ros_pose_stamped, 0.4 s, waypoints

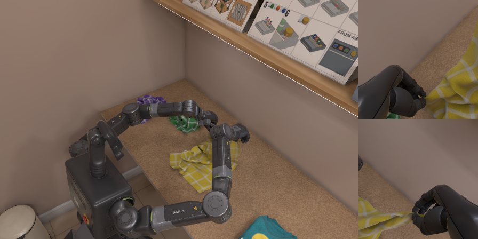R 669 -182 249, 27 2 -96, 96 9 27, 0, tips 17 44 122, 22 59 125, 4 58 125, -12 54 122, -28 56 109. L 714 32 133, 14 -4 -99, -95 29 -14, 0, tips 15 -36 124, 22 -48 125, 4 -46 125, -13 -47 122, -27 -49 109. Base. Camera -125 -786 1239, 45 60 -66, 79 -62 -2
right_pose: {position: {x: 0.6695, y: -0.1818, z: 0.2490}, orientation: {x: 0.668, y: 0.732, z: 0.102, w: 0.093}}
right_gripper: {position: 0.0000}
right_thumb: {thumb_x: 0.0169, thumb_y: 0.0437, thumb_z: 0.1218}
right_index: {index_x: 0.0216, index_y: 0.0587, index_z: 0.1253}
right_middle: {middle_x: 0.0044, middle_y: 0.0581, middle_z: 0.1251}
right_ring: {ring_x: -0.0125, ring_y: 0.0540, ring_z: 0.1216}
right_little: {little_x: -0.0279, little_y: 0.0556, little_z: 0.1093}
left_pose: {position: {x: 0.7143, y: 0.0319, z: 0.1328}, orientation: {x: -0.593, y: 0.802, z: -0.056, w: 0.044}}
left_gripper: {position: 0.0000}
left_thumb: {thumb_x: 0.0155, thumb_y: -0.0358, thumb_z: 0.1244}
left_index: {index_x: 0.0224, index_y: -0.0476, index_z: 0.1248}
left_middle: {middle_x: 0.0036, middle_y: -0.0461, middle_z: 0.1252}
left_ring: {ring_x: -0.0128, ring_y: -0.0472, ring_z: 0.1215}
left_little: {little_x: -0.0274, little_y: -0.0486, little_z: 0.1094}
base: {forward: 0.0000, left: 0.0000, turn_left: 0.000}

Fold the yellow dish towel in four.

right_pose: {position: {x: 0.6623, y: -0.1868, z: 0.2603}, orientation: {x: 0.668, y: 0.732, z: 0.101, w: 0.090}}
right_thumb: {thumb_x: 0.0169, thumb_y: 0.0537, thumb_z: 0.1178}
right_index: {index_x: 0.0208, index_y: 0.0499, index_z: 0.1222}
right_middle: {middle_x: 0.0042, middle_y: 0.0551, middle_z: 0.1235}
right_ring: {ring_x: -0.0125, ring_y: 0.0548, ring_z: 0.1215}
right_little: {little_x: -0.0278, little_y: 0.0556, little_z: 0.1094}
left_pose: {position: {x: 0.6857, y: 0.0608, z: 0.1997}, orientation: {x: -0.635, y: 0.767, z: -0.071, w: 0.060}}
left_thumb: {thumb_x: 0.0168, thumb_y: -0.0545, thumb_z: 0.1176}
left_index: {index_x: 0.0202, index_y: -0.0386, index_z: 0.1211}
left_middle: {middle_x: 0.0048, middle_y: -0.0414, middle_z: 0.1231}
left_ring: {ring_x: -0.0127, ring_y: -0.0477, ring_z: 0.1215}
